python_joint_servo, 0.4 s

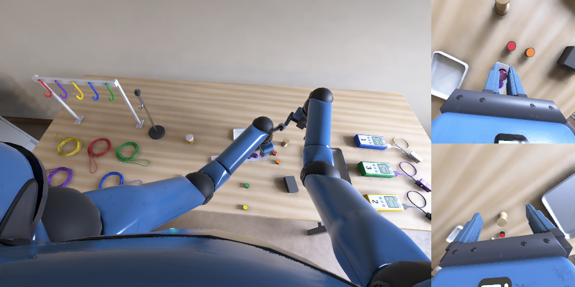R joints 5 40 57 2 -95 -161, 668 -262 82, 4 4 -100, -41 -91 -5, 94. L joints -33 30 66 7 -83 152, 553 -130 42, 13 -23 -96, -88 -48 0, 20. Torso joints 693. Camera 97 12 803, 51 10 -85, 19 -98 0
right.servo_j([0.093, 0.697, 0.999, 0.041, -1.655, -2.804])
right.gripper.move(0.094)
left.servo_j([-0.583, 0.521, 1.157, 0.127, -1.441, 2.649])
left.gripper.move(0.020)
torso.move(0.693)

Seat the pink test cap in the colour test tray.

left.servo_j([-0.582, 0.521, 1.147, 0.129, -1.428, 2.647])
left.gripper.move(0.000)
